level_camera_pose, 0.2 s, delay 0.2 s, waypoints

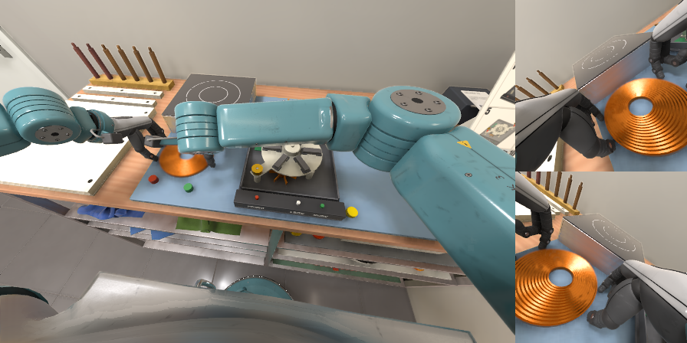R -121 364 309, -18 98 3, 13 0 99, 24, tips 12 20 124, 15 74 125, 7 44 74. L -278 363 331, 18 98 -1, -14 2 -99, 25, tips 12 -19 124, 15 -74 125, 6 -44 74. Base. Camera 391, 0 82 57, 100 0 0
R470591327482598503513500599024t500500500i500500500m500500500 L431591333518598499486502401025t500500500i500500500m500500500 B500500500

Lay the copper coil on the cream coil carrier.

R466592328464593506514499599026t508498501 L434591332536593497487502401024t508500501m500500499
